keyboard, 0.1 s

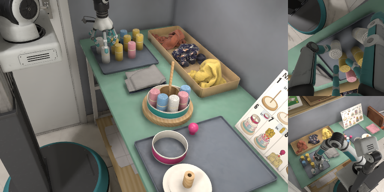R -192 667 1227, 0 100 0, 86 0 50, 59, tips 0 -37 147, 112 -36 130, 22 31 146, -22 30 146, -113 -37 129. Base. Camera 1574, 2 65 76, 100 -3 0

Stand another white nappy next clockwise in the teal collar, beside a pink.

> f10 s1 x14 thumb 0 3 0 middle -2 -3 0 ring 2 -3 0
